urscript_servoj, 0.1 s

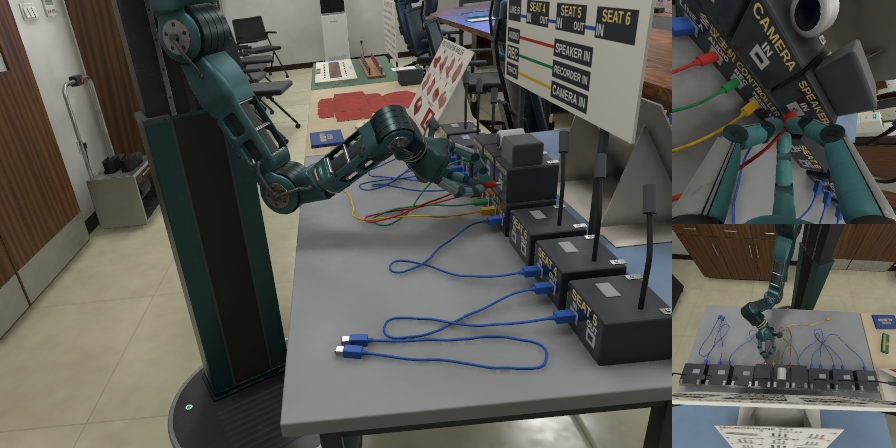R joints -38 20 106 51 -105 43, 397 420 110, 34 76 -55, 93 -17 33, 6, tips 0 -10 153, 10 6 152, -10 6 153. Torso joints 588. Base. Camera 1131 -271 508, -81 40 -43, 49 87 -10
servoj([-0.6551, 0.3569, 1.8443, 0.8918, -1.8250, 0.7454])
rq_move(244)
set_thumb([0.000, -0.010, 0.153])
set_index([0.010, 0.006, 0.152])
set_middle([-0.010, 0.006, 0.153])
set_torso([0.588])
set_base([0.000, 0.000, 0.0000])

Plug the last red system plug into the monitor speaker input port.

servoj([-0.6974, 0.3717, 1.8443, 0.7918, -1.8174, 0.7121])
rq_move(255)
set_thumb([0.000, -0.007, 0.151])
set_index([0.007, 0.004, 0.150])
set_middle([-0.006, 0.003, 0.150])
set_base([0.000, 0.000, 0.0006])
